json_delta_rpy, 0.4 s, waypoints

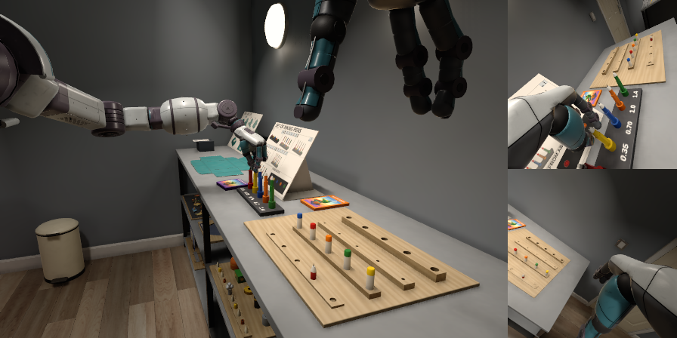R 546 -408 406, 0 0 -100, 100 0 0, 119, tips 21 -14 152, 30 130 154, 6 130 155. L 785 500 123, 8 -4 -100, -66 75 -9, 0, tips 9 -47 152, 37 -67 154, 9 -55 88. Base. Camera 323 -657 415, 36 90 -23, 93 -37 -2

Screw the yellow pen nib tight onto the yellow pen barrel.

{"right": {"position": {"x": 0.0, "y": -0.1, "z": 0.0}}, "left": {"position": {"x": 0.0, "y": 0.0, "z": 0.6}, "grip": 0.05, "thumb": {"thumb_x": 13.0, "thumb_y": 8.2, "thumb_z": 0.0}, "index": {"index_x": -12.9, "index_y": -7.4, "index_z": 0.1}, "middle": {"middle_x": 0.0, "middle_y": 0.0, "middle_z": 0.1}}, "base": {"forward": 0.0, "left": -0.1, "turn_left": 0.0}}
